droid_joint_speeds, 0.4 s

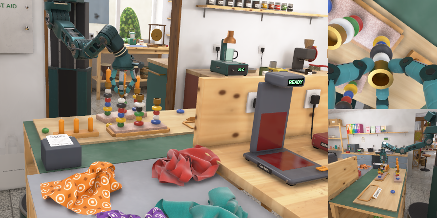R joints -40 64 53 42 -106 112, 482 423 204, 0 0 -100, 55 -84 0, 28, tips 0 -22 152, 16 9 152, -23 13 152. Torso joints 695. Base. Camera 1950 678 525, -97 -5 -26, -7 100 6

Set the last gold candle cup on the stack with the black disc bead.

[0.00, 0.00, -0.05, -0.01, 0.04, -0.03, 0.91, 0.000, 0.000, 0.000, -0.003, -0.001, -0.001, 0.003, -0.001, -0.001, 0.000, 0.000, 0.000, 0.000]
